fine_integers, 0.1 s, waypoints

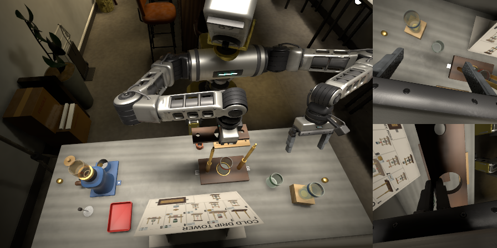R 366 -67 1123, -1 -1 -100, -100 2 1, 7. L 408 239 1078, 42 0 -91, 0 -100 0, 110. Base. Camera 641 -206 1705, -51 3 -86, 10 100 -2
36576,-6706,112337,21947,-22320,52,680,40771,23930,107758,-30627,36,-6820,11000,0,0,0

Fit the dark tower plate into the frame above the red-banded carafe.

39284,-1650,111386,22459,-22002,-47,0,40763,23862,107734,-30626,26,-6856,11000,-6,0,1
